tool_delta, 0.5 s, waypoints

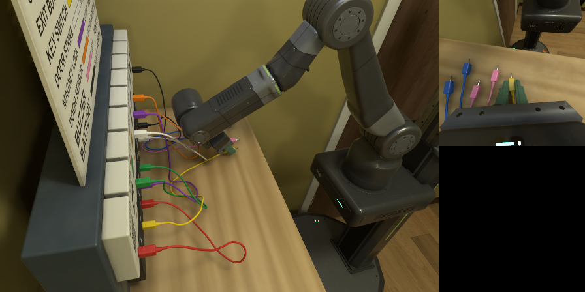R 72 624 662, 51 81 27, 47 0 -88, 13. Camera 643, 5 68 73, 100 -7 0

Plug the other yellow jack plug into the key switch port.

R513500481499501500487
